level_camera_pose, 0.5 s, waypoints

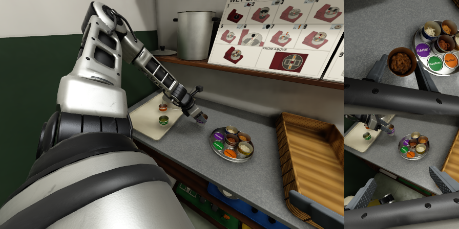R 251 208 61, -9 65 76, 99 1 11, 110. L 149 376 462, 61 77 20, 31 1 -95, 56. Base. Camera 480, 0 62 79, 100 0 0
R563552265491565576599501511110 L537594365561577520531501405056 B500500500

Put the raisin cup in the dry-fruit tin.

L561594354564577499499500400050
